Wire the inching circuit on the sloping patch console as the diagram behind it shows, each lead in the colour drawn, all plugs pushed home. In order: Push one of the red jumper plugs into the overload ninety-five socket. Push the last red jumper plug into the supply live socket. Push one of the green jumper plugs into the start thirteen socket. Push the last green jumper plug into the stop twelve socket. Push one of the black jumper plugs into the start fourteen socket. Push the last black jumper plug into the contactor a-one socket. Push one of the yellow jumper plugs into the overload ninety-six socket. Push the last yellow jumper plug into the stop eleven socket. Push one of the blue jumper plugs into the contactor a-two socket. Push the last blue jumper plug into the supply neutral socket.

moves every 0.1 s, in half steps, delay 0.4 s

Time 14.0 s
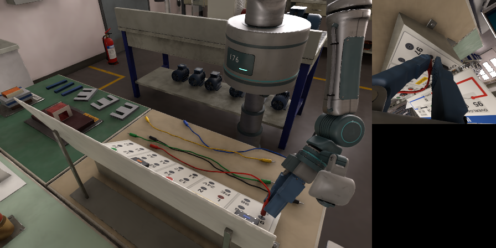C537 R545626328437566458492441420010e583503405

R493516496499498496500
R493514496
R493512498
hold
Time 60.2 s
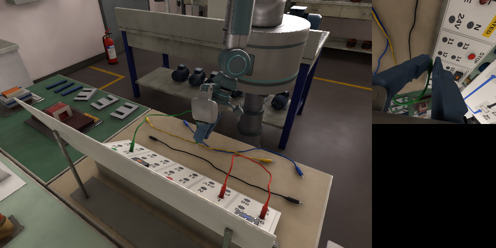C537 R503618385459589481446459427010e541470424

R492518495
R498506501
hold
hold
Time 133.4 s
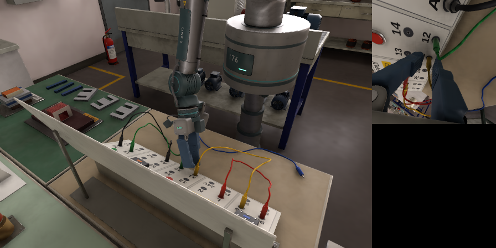C537 R501632376508588454549537579025e516486431

R494478563532502524500
R497484564532500524500
R499488564533500523500
R496490561533504523500
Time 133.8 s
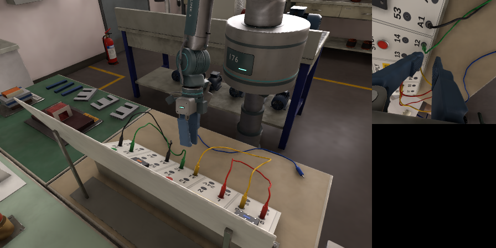C537 R499622389494596472551528581025e522471434

R496492558533508524500
R496494558532512522500
R496496555530516521495
R495496554531518520500
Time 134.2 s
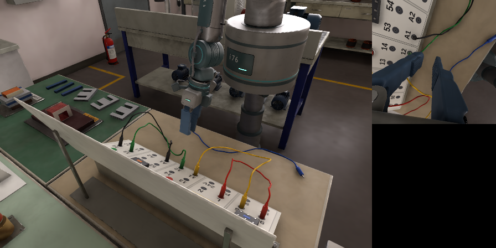C537 R498618402478597494548517586025e529466433

R497498553530518518500
R498500550530518518500
R498504550530520518500
R497504548529520516500
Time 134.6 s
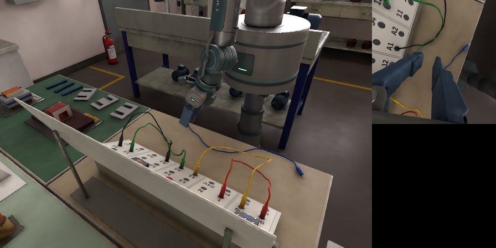C537 R497617413464591517553505584024e534468428

R499506547529520516500
R499508547529522517500
R501510545527522515500
R501512542528524513500
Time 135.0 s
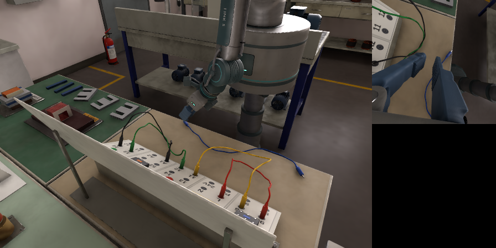C537 R496618423456580542565495576020e537476423

R500516542527524514500
R502522540526526513500
R503528539526526512500
R503538535523528510500
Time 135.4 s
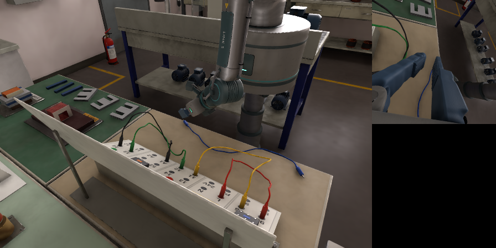C537 R496620433457564564577489563020e536488418

R504548534521528509500
R502552526515522507500
R501548516510512505500
R500534508503506503500
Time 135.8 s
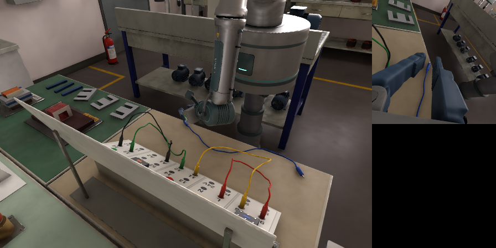C537 R496626442468544584590485542020e531511416

R501518504
R501506503
hold
hold
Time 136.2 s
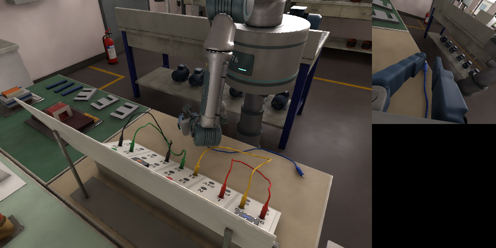C537 R497635445478534591595486528020e528525417

hold
hold
hold
hold
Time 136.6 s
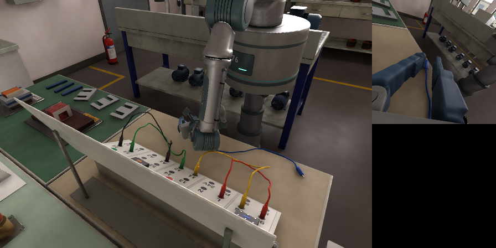C537 R497638446479534592595486527020e528529418

R497498501
hold
hold
hold
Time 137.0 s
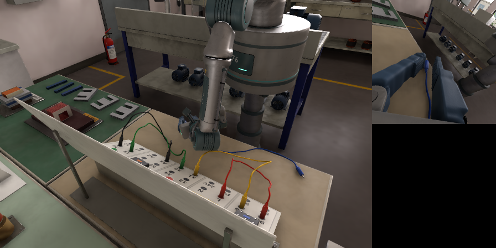C537 R497638446479534592595486527020e528529418

hold
hold
R497504516500496500500
R493510529500492500500
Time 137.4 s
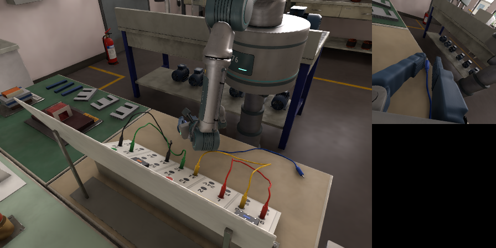C537 R496638446479534592595486527020e527529418

R488522534499490502500
R489528530499490502500
R494528519
R498520510
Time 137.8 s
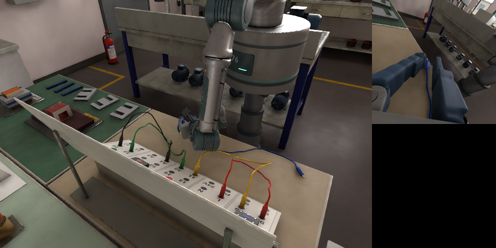C537 R496639446478534592595486528020e527529418

R498514504
R501508503
R499506502
R501506503
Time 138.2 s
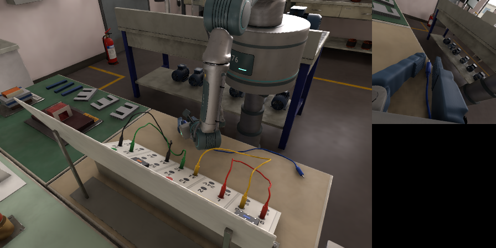C537 R494644452472533590593487534020e526532419

R501506503
hold
hold
R501506503499498497481
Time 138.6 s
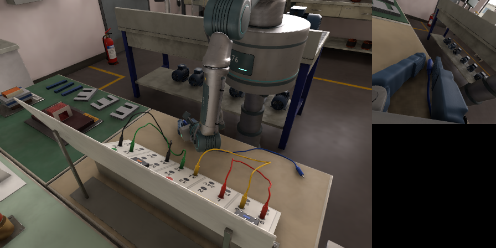C537 R494647452472533590593487534019e526535419

hold
hold
hold
hold
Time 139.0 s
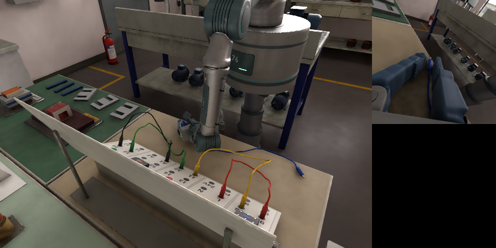C537 R494647452472533590593488534019e527535419

hold
R505494503
R505484503
R500460500499494497500
R494440498500488496500
R492432492499478493500
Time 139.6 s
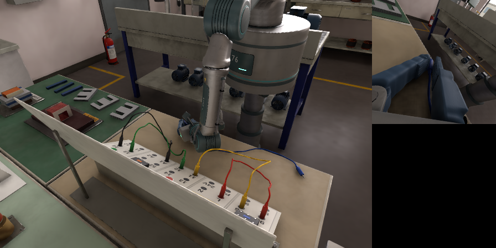C537 R493647452471533590593488534010e527535419

R490438487495468491500
R489448485493464491500
R489458484493466489500
R486464483491466487500
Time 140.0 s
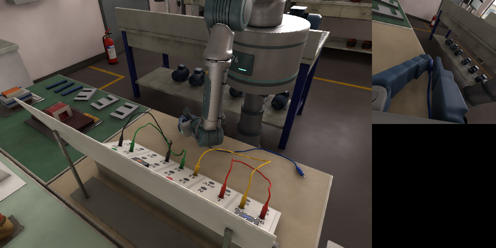C537 R493640452468535588591486539010e527527418

R486468482490468485500
R488472481489468483500
R489474480489470482500
R489476478486470482500
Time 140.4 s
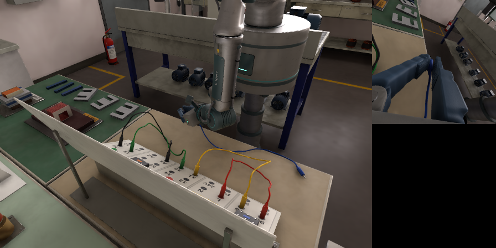C537 R491629448450541576578482560010e531510415

R489478476484472480500
R488480475484472478500
R487482475483474479500
R489484476483474477500
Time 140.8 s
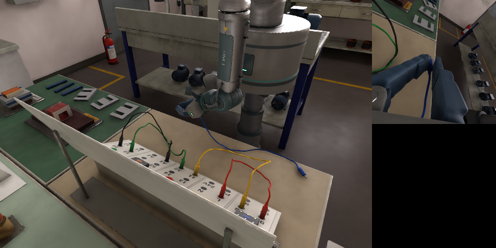C537 R488624444440553559559479578010e533495417

R489486474482476478500
R488486472482476478500
R488488472482476476500
R488488470482474476500
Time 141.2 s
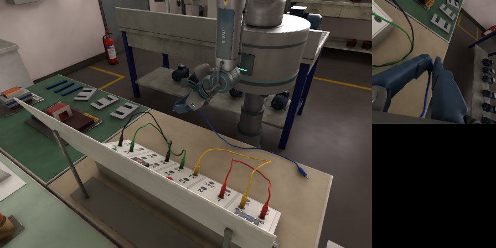C537 R486619437439570537536482592010e530479425

R488488470482474476500
R488490468484474478500
R486494466484474476500
R483496462483478476500
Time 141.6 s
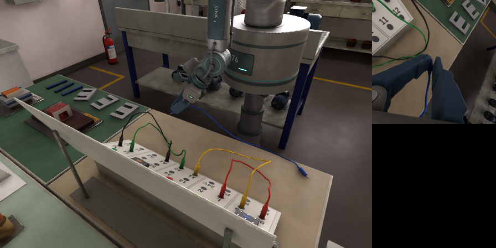C537 R483617431447583517516490598010e525469434

R482496457481482473500
R480500455480492471500
R479504451480500469500
R476512447479504467500
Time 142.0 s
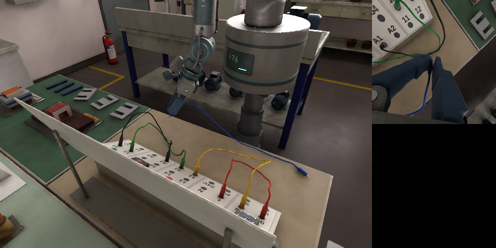C537 R480616424458591500498499600010e521464440

R474518444480502466500
R473532443483490470500
R472542443487480477500
R475546453492480486500
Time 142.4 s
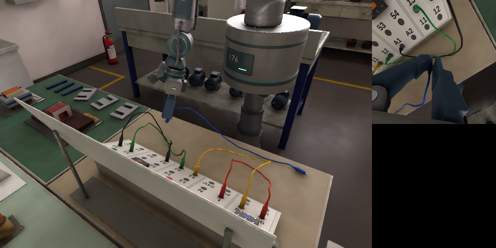C537 R476616415478596485492514599010e514465447

R480542466494486494500
R491530480496492500500
R497516490
hold
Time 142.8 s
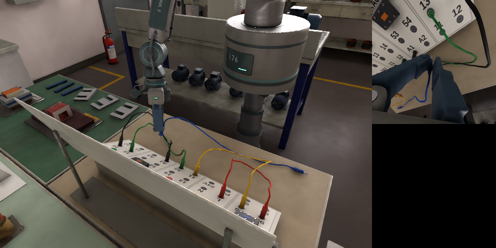C537 R469624401502596473488527596010e503480447

hold
hold
hold
hold
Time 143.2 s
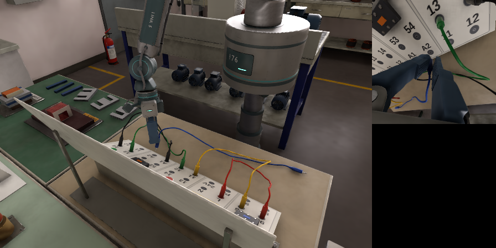C537 R467630397505596472484529594010e501486446

R502498502
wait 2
R500502498
R496508494498498498500
R496508494
R496506496
R500506498
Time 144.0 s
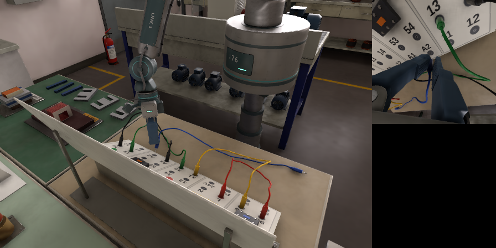C537 R467630397505596472484529594010e501486446

R500506498
R498506498
R498506496
R498506496
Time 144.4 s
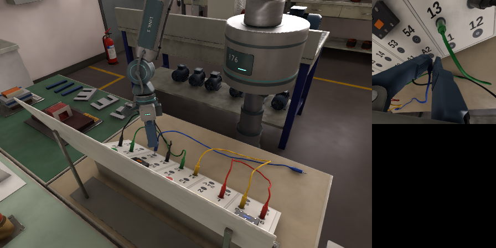C537 R466632396506596471483529594010e500488446

R498508496
R498510496
R498512496500502502500
R498514494
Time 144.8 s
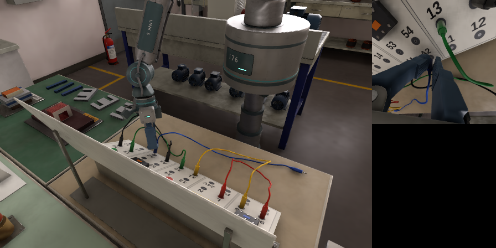C537 R466634395506596471483530594010e500491445

R498516494
R498514494502500504500
R498512496
hold
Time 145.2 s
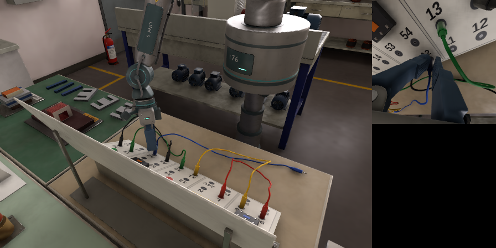C537 R465635395506595471483530594010e500492445

hold
R498510498
R500506498
R500502500500500500500
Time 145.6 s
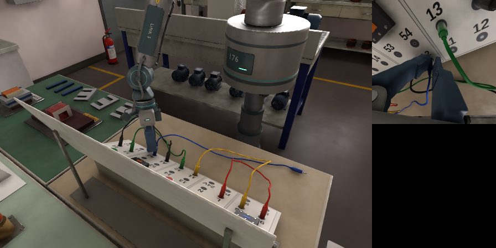C537 R465636394505596471483529594010e500493444

R502498502
R502496502
R502494502
hold
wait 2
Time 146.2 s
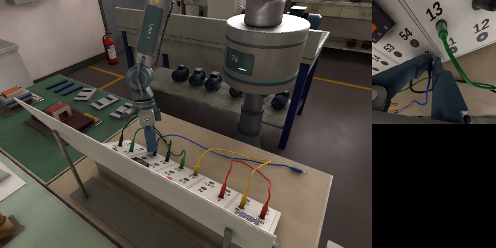C537 R465636394506596471483529594010e500493445

R502496502
R502498502500500500515
hold
hold
hold
